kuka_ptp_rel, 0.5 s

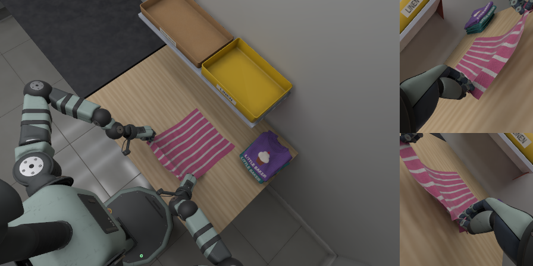R joints 86 42 73 130 48 49 -32, 411 -75 932, 1 16 -99, 96 27 5, 0, tips 13 38 102, 19 48 105, 3 47 105, -11 43 103. L joints 78 68 80 133 37 37 -60, 411 177 935, 1 -14 -99, -96 28 -5, 0, tips 12 -48 98, 18 -37 101, 3 -46 104, -10 -41 102. Torso joints 813. Base. Camera 331 -172 1963, 26 20 -95, 74 -67 6

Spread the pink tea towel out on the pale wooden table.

R: PTP_REL {A1 -5.91, A2 0.13, A3 -4.69, A4 3.43, A5 -5.71, A6 8.08, A7 -2.97}
L: PTP_REL {A1 -7.08, A2 2.30, A3 -5.21, A4 3.59, A5 -10.38, A6 6.34, A7 -8.35}
